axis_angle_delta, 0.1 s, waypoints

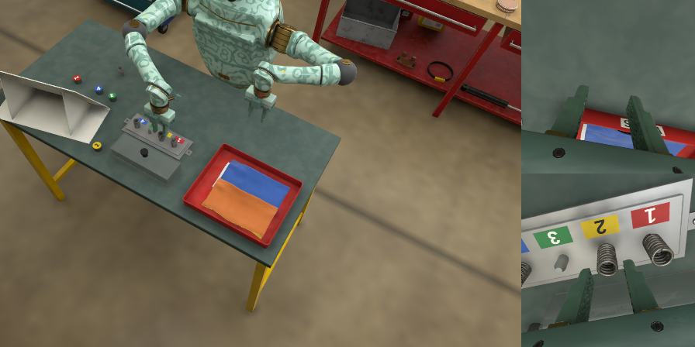R 619 -28 920, 17 0 -99, 1 100 0, 35. L 397 282 978, 15 -1 -99, 0 100 -1, 44. Base. Camera 1377 665 2271, -49 -16 -85, -45 89 9

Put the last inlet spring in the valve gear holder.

right position: 0.1 0.0 0.6; rotation: -0.58 0.62 -0.53 0.2
left position: 0.1 -0.1 0.1; rotation: 0.69 0.18 0.70 1.0
base: 0.0 -0.1 0.0
